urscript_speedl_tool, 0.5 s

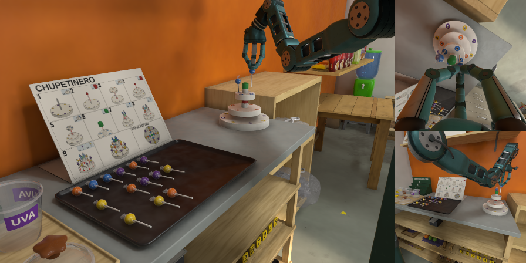R 236 164 1321, -2 100 -4, 77 -1 -64, 4, tips 0 -10 153, 8 4 153, -11 6 153. Base. Camera 1237, 0 33 94, 100 1 0

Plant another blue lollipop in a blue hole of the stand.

speedl(in_tool([0.008, -0.020, 0.017, -0.01, -0.03, -0.05]), a=5)
rq_move(255)
set_thumb([0.000, 0.000, 0.000])
set_index([0.000, 0.000, 0.000])
set_middle([0.000, 0.000, 0.000])
set_base([0.000, 0.000, 0.000])
